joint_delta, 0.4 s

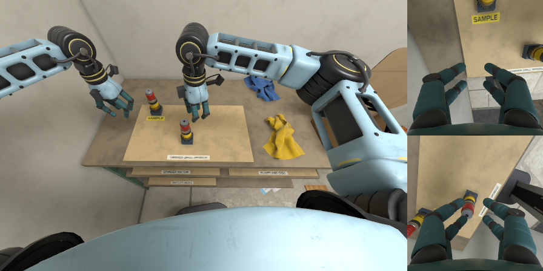R joints 91 23 -83 97 -88 96 59, 448 -31 216, 0 1 -100, -96 -26 0, 31, tips 18 -26 132, 19 22 132, -19 22 132, -19 -23 132. L joints 104 50 -102 94 -81 88 -62, 509 241 206, 0 0 -100, -26 -97 0, 31, tips 19 23 131, 19 -24 131, -19 -24 131, -19 24 131. Torso joints 681. Base. Camera 123 -8 586, 52 -8 -85, -15 -99 0

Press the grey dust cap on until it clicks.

R516627534624545537503531t500486499i500518498m500518498r500483499 L499499500498500499498501t500500500i500500500m500500500r500500500 B500500500
